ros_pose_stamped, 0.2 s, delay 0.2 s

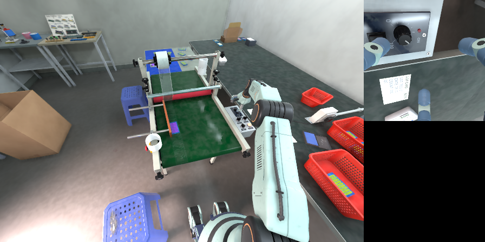R 694 -331 92, 36 -13 -92, 87 -32 39, 91, tips 0 -54 147, 46 27 147, -47 27 146. Base. Head -7 50. Camera 51 200 734, 64 -8 -77, -13 -99 0
pose: {position: {x: 0.6943, y: -0.3306, z: 0.0919}, orientation: {x: 0.805, y: 0.560, z: 0.112, w: 0.161}}
gripper: {position: 0.0912}
thumb: {thumb_x: 0.0000, thumb_y: -0.0537, thumb_z: 0.1469}
index: {index_x: 0.0462, index_y: 0.0269, index_z: 0.1468}
middle: {middle_x: -0.0467, middle_y: 0.0267, middle_z: 0.1464}
base: {forward: 0.0000, left: 0.0000, turn_left: 0.000}
head: {pan: -0.130, tilt: 0.874}

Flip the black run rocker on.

pose: {position: {x: 0.6956, y: -0.3305, z: 0.0769}, orientation: {x: 0.805, y: 0.560, z: 0.112, w: 0.161}}
gripper: {position: 0.0915}
thumb: {thumb_x: 0.0000, thumb_y: -0.0538, thumb_z: 0.1473}
index: {index_x: 0.0462, index_y: 0.0265, index_z: 0.1468}
middle: {middle_x: -0.0470, middle_y: 0.0272, middle_z: 0.1470}
